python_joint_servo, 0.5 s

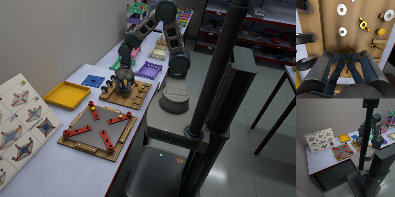R joints 79 -89 15 133 0 32 -128, 374 -112 31, 1 0 -100, -75 66 0, 11, tips 0 -13 156, 15 0 157, 0 17 157, -15 0 157. Torso joints 594. Base. Camera 24 777 754, 17 -75 -63, -95 -29 9
arm.servo_j([1.380, -1.556, 0.265, 2.318, -0.002, 0.552, -2.241])
arm.gripper.move(0.011)
arm.move_thumb(0.000, -0.013, 0.156)
arm.move_index(0.015, 0.000, 0.157)
arm.move_middle(0.000, 0.017, 0.157)
arm.move_ring(-0.015, 0.000, 0.157)
torso.move(0.594)
base.move(0.000, 0.000, 0.000)

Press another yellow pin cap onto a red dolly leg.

arm.servo_j([1.227, -1.713, 0.138, 2.345, -0.007, 0.657, -2.041])
arm.gripper.move(0.000)
arm.move_thumb(0.000, 0.005, 0.145)
arm.move_index(-0.015, 0.000, 0.136)
arm.move_middle(0.000, -0.014, 0.136)
arm.move_ring(0.015, 0.000, 0.136)
